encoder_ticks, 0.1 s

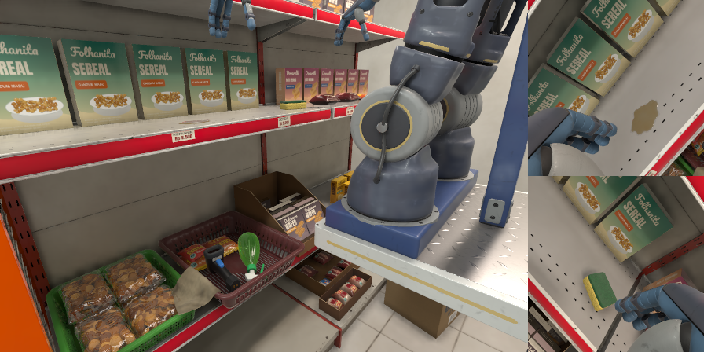R joints 13 -20 -13 111 13 56 -30, 507 -245 1409, 0 0 -100, 100 0 0, 81, tips 13 -10 103, 18 89 104, 3 90 105, -11 90 102. L joints 4 -21 -10 113 7 51 -18, 525 200 1399, 0 0 -100, -100 0 0, 81, tips 13 10 103, 18 -89 104, 3 -89 105, -11 -90 102. Torso joints 677. Camera 26 607 1281, 69 -65 -31, -69 -72 -4
2192,1817,1905,3312,2198,2681,1707,81,13,-10,103,18,89,104,3,90,105,-11,90,102,2098,1813,1932,3338,2127,2631,1847,81,13,10,103,18,-89,104,3,-89,105,-11,-90,102,677

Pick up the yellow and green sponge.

2195,1830,1913,3314,2196,2662,1720,81,13,-10,103,18,89,104,3,90,105,-11,90,102,2098,1814,1933,3337,2127,2631,1847,81,13,10,103,18,-89,104,3,-89,105,-11,-90,102,677
